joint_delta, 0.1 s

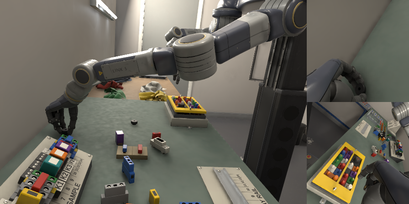R joints 91 81 -101 123 110 -67 -64, 281 -210 1003, -1 0 -100, 0 100 0, 47, tips 15 4 124, 15 89 126, 6 44 74, -10 40 66, -22 40 59. L joints 18 67 -84 36 81 -38 -16, 697 130 867, 0 0 -100, -87 49 0, 17, tips 15 -29 124, 24 -62 126, 5 -61 125, -10 -40 59, -21 -40 53. Torso joints 649. Base. Camera 470 817 1179, -8 -96 -28, -99 6 8

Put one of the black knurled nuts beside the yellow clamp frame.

R501500500501500500500501t499500500i500499500m500500500r500500500l500500499 L530523496558481469537485t502480493i498512496m500510496r500500500l500499499 B500500500
